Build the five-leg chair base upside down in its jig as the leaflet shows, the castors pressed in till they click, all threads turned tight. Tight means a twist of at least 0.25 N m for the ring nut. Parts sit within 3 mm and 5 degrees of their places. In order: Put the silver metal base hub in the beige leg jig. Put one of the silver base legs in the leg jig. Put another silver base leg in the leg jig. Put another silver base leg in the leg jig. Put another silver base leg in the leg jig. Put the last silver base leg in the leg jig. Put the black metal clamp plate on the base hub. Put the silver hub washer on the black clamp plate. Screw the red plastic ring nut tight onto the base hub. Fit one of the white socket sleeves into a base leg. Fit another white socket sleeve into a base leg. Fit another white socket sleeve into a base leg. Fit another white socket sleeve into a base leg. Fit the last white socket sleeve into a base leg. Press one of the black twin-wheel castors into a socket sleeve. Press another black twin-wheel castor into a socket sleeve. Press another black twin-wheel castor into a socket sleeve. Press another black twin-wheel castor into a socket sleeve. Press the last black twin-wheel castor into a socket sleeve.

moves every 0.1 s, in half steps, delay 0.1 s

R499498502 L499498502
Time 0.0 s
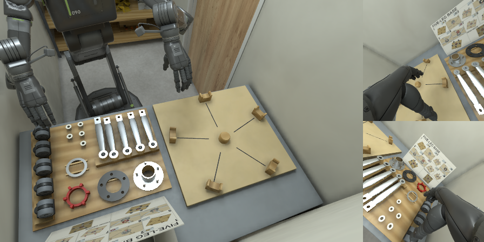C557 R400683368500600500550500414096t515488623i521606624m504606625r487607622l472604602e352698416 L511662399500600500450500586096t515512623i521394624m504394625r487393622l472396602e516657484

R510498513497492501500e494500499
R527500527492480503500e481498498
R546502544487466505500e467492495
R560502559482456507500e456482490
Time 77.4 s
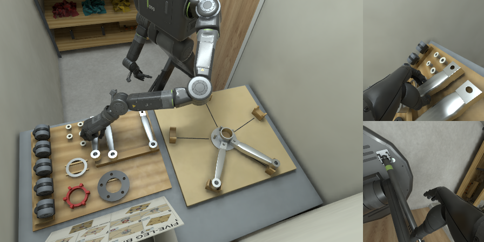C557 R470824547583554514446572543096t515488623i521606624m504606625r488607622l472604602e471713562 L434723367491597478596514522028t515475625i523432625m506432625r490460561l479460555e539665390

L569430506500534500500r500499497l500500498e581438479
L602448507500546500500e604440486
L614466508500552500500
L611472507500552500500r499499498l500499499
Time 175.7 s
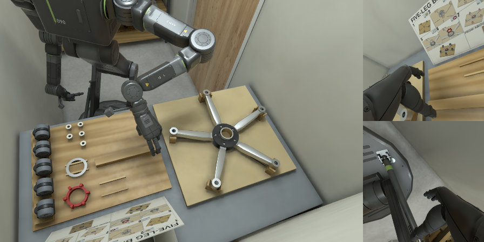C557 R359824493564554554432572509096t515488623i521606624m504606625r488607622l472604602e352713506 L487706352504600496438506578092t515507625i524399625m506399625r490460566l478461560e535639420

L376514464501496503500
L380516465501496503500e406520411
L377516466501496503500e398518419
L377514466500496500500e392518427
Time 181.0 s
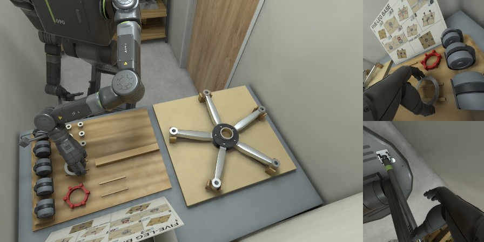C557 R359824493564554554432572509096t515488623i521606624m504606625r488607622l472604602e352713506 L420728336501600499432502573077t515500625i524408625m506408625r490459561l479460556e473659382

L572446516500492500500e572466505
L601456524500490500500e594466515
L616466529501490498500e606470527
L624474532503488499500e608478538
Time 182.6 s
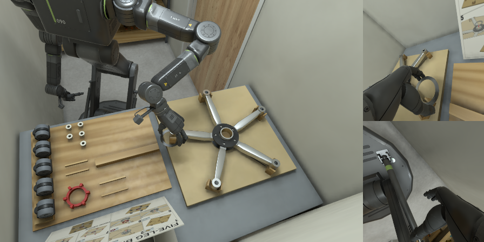C557 R359824493564554554432572509096t515488623i521606624m504606625r488607622l472604602e352713506 L516706361501600499412502548077t515500625i523408625m506408625r490459561l479460556e540638431

L624502530500488500500
L622506529501488498500
L622508529499488497500e510490561
L622508529498488499500e509496554
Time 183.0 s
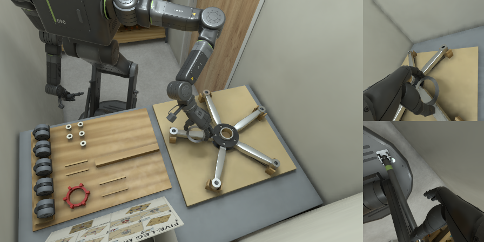C557 R359824493564554554432572509096t515488623i521606624m504606625r488607622l472604602e352713506 L547707369502600499408502539077t515500625i523408625m506408625r490459561l479460556e545634451

L620508530500488500500
L610508528501488498500
L596512524501490498500
L573508517498492499500
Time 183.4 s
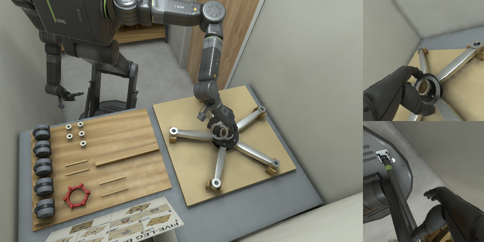C557 R359824493564554554432572509096t515488623i521606624m504606625r488607622l472604602e352713506 L571710376501600500405501531076t515500625i523408625m506409625r490459561l479460556e545633457

L547506512
L522504505501498498500
L504500500
hold
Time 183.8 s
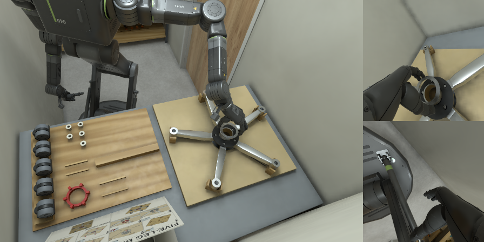C557 R359824493564554554432572509096t515488623i521606624m504606625r488607622l472604602e352713506 L578711377502600499404502529076t515500625i523408625m506409625r490459561l479460556e545633458

hold
L496498498
hold
L494498498
L493498497
hold
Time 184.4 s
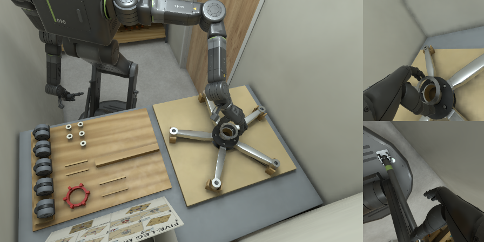C557 R359824493564554554432572509096t515488623i521606624m504606625r488607622l472604602e352713506 L577711377502600500404502529076t515500625i523408625m506409625r490459561l479460556e545633458

hold
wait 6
L504508502502500510500
L509518504505500519500
L507524503504500517500
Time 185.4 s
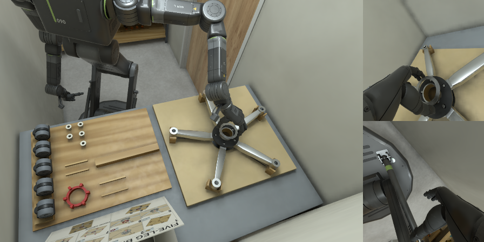C557 R359824493564554554432572509096t515488623i521606624m504606625r488607622l472604602e352713506 L578713378497600501404497529076t515500625i523408625m506409625r490459561l479460556e545633457

L502528501
L498522499
L496514498
L496506500
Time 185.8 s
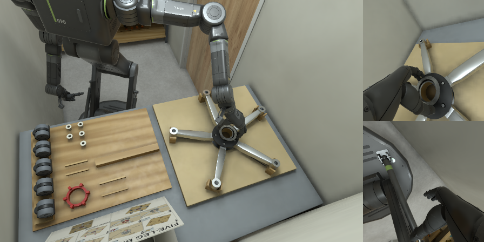C557 R359824493564554554432572509096t515488623i521606624m504606625r488607622l472604602e352713506 L578718378491600501405491529076t515500625i523408625m506409625r490459561l479460556e545633455

L493500501
L493498501
L494498499
L494500499500500496500
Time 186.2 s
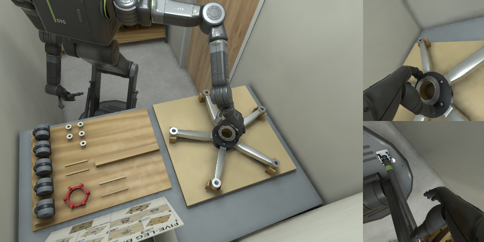C557 R359824493564554554432572509096t515488623i521606624m504606625r488607622l472604602e352713506 L578719378492600501405491529076t515500625i523408625m506409625r490459561l479460556e545633455

L494500499498500490500
L496500500496500485500
L498502499495500487500
L499506497497500492500
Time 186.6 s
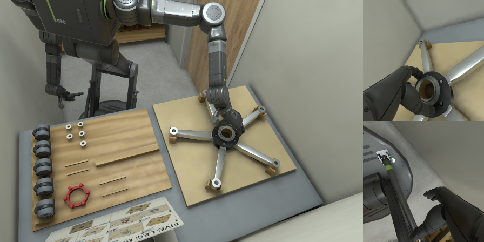C557 R359824493564554554432572509096t515488623i521606624m504606625r488607622l472604602e352713506 L577719379499600499404500529076t515500625i523408625m506409625r490459561l479460556e545633455

L499508497
L499504497
hold
hold
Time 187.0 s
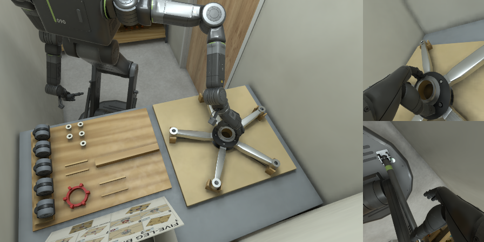C557 R359824493564554554432572509096t515488623i521606624m504606625r488607622l472604602e352713506 L578721378501600498404502529076t515500625i523408625m506409625r490459561l479460556e545633454

Lt500498500i500502500m500501500
Lt500501500i500501500m500501500
Li500499500m500499500
Lt500501500i500498500m500498500
Lt500502500i500497500m500497500
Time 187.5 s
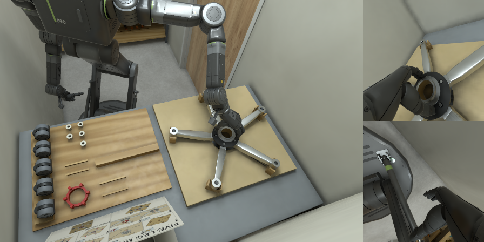C557 R359824493564554554432572509096t515488623i521606624m504606625r488607622l472604602e352713506 L578721378501600498404502529079t515501624i523407625m506408625r490459561l479460556e545633454

Lt500503500i500497500m500496500
Lt500507500i500492500m500491500r500500502l500500502
Lt500505500m500493500
Lt500502500i500497500
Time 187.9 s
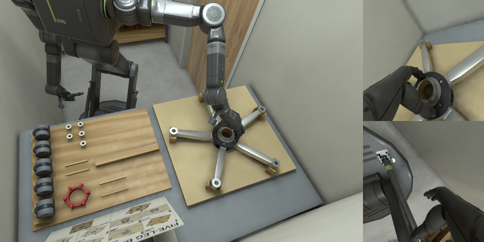C557 R359824493564554554432572509096t515488623i521606624m504606625r488607622l472604602e352713506 L578721378501600498404502529088t514506624i524402625m506403625r490459561l478460556e545633454

Lr500500502l500500502
hold
Lr500500502
Lr500501501
Lr500501501
hold
L496488498
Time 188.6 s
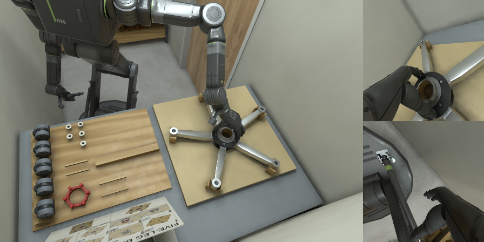C557 R359824493564554554432572509096t515488623i521606624m504606625r488607622l472604602e352713506 L578721378501600498404502529094t514508624i524399625m506399625r490460566l478460559e545633454

L496470498l501501501
L484452491500504500500
L462440481502510501500e501500522
L435446469502518501500
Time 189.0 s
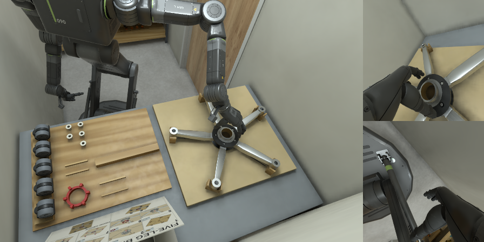C557 R359824493564554554432572509096t515488623i521606624m504606625r488607622l472604602e352713506 L576714377501600498405502531094t515508624i524399625m506399625r490460566l479461560e545632457

L408464456500526500500
L393482449500530500500
L386488446502530501500
L390490448502528501500
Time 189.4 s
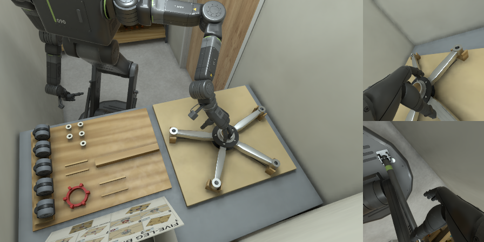C557 R359824493564554554432572509096t515488623i521606624m504606625r488607622l472604602e352713506 L553707367501600499414501551094t515508624i524399625m506399625r490460566l479461560e545633454

L388494447500528500500
L386496446500528500500
L386498446500526500500
L386500446502524501500
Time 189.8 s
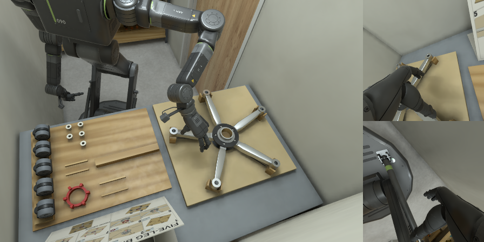C557 R359824493564554554432572509096t515488623i521606624m504606625r488607622l472604602e352713506 L533706357501600499424501565094t515508624i524399625m506399625r490460566l479461560e544635445

L388502447502524501500
L386502446500524500500
L390502448500520500500e468506423
L388506447499520502500
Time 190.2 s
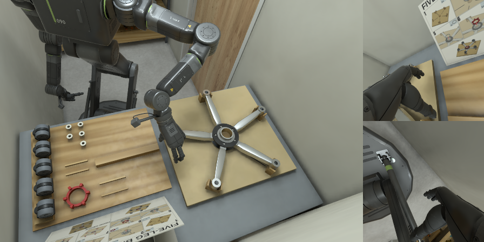C557 R359824493564554554432572509096t515488623i521606624m504606625r488607622l472604602e352713506 L509707345500600499437501578094t515508624i524399625m506399625r490460566l479461560e539639429

L389504445500520500500
L390510448500518500500
L390508448500516500500
L390508448500516500500
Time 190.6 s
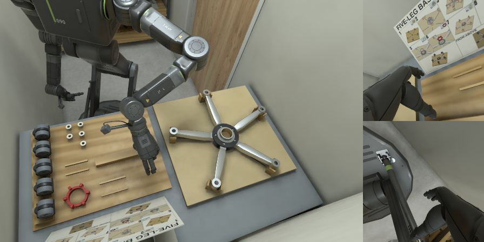C557 R359824493564554554432572509096t515488623i521606624m504606625r488607622l472604602e352713506 L486708334500600499448501586094t515508624i524399625m506399625r490460566l479461560e529641412

L388510447500516500500e428512429
L390512448500514500500e422510433
L388512447500512500500e414512436
L387512449499510502500e411516444
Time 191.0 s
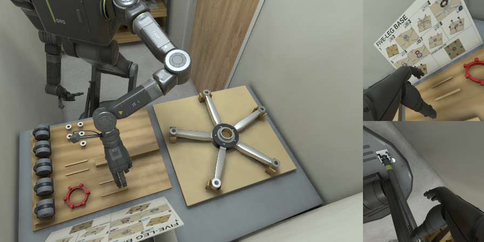C557 R359824493564554554432572509096t515488623i521606624m504606625r488607622l472604602e352712506 L462711323500600500458500591094t515508624i524399625m506399625r490460566l479461560e514644396

L387514449499510502500e404516450
L393516451500510500500e401516457
L402516455498508499500e400516463
L418516462498506499500
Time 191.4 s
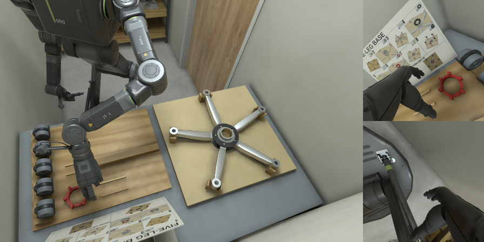C557 R359824493564554554432572509096t515488623i521606624m504606625r488607622l472604602e352713506 L436715310500600500465500594094t515508624i524399625m506399625r490460566l479461560e488648383

L438512471
L460512482
L485512494
L499510497
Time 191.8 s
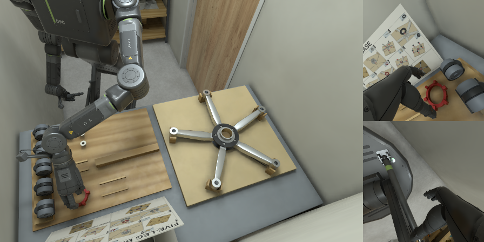C557 R359824493564554554432572509096t515488623i521606624m504606625r488607622l472604602e352713506 L427718306500600500466500594094t515508624i524399625m506399625r490460566l479461560e477651381

L503508499499502502500
hold
hold
hold
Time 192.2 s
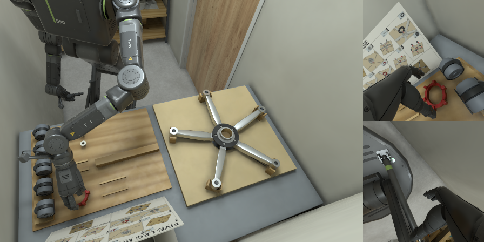C557 R359824493564554554432572509096t515488623i521606624m504606625r488607622l472604602e352713506 L427719306499600500467500594094t515508624i524399625m506399625r490460566l479461560e478652381

L500500500
hold
L504500502
hold
L502500501
hold
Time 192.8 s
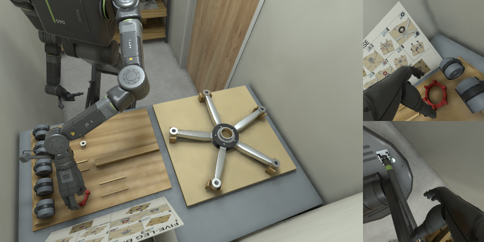C557 R359824493564554554432572509096t515488623i521606624m504606625r488607622l472604602e352713506 L428719306499600500467500594094t515508624i524399625m506399625r490460566l479461560e478652381

hold
L498510499501500498500
L497524501501498498500
L497540501
L497546501
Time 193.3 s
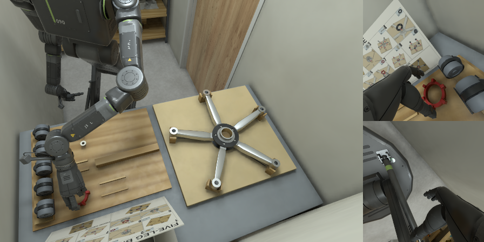C557 R359824493564554554432572509096t515488623i521606624m504606625r488607622l472604602e352713506 L428723306500600500466500594094t515508624i524399625m506399625r490460566l479461560e477653381

L500548500
L500542500
L499534502e485512500
L500520500
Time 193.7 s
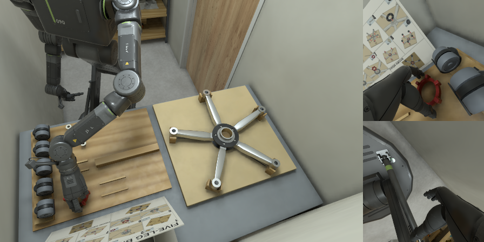C557 R359824493564554554432572510096t515488623i521606624m504606625r488607622l472604602e352713506 L427734306500600500466500594094t515508624i524399625m506399625r490460566l479461560e473659382

L500510500
L500504500
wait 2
Lt500496500i500506500m500505500
hold
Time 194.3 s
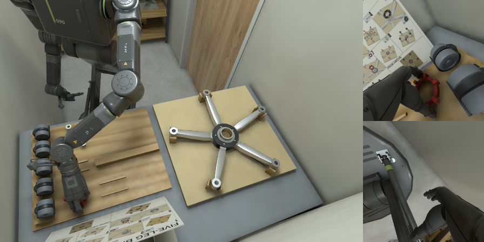C557 R359824493564554554432572509096t515488623i521606624m504606625r488607622l472604602e352713506 L427735306500600500466500594094t515508624i524399625m506399625r490460566l479461560e472659382

Lt500496500i500505500m500505500
Lt500496500i500505500m500506500
Lt500496500i500506500
Lt500496500i500505500m500506500
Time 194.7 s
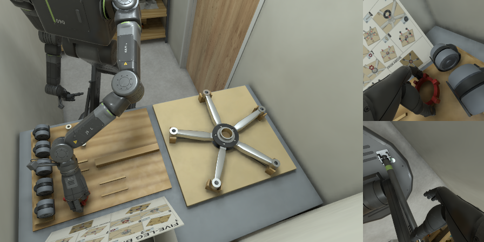C557 R359824493564554554432572509096t515488623i521606624m504606625r488607622l472604602e352713506 L427735306500600500466500594081t515502625i523407625m506404625r490460566l479461560e472659382

Lt500496499i500506500m500505500
Lt500501500i500501500m500505500
Lm500505500
Lm500505500
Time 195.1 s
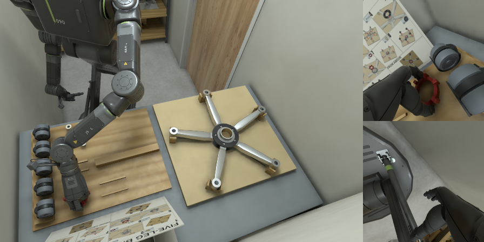C557 R359824493564554554432572509096t515488623i521606624m504606625r488607622l472604602e352713506 L427735306500600500466500594075t515500624i524411625m506410625r490460566l479461560e472659382

Lm500505500
Lt501494500i500503500m500502500l500500499
Lt501484501i500508500m500505500r500500498l500500498
Lt501477500i499511500m500509499r500500497l501500497
L500492500t500477500i499511500m500510499
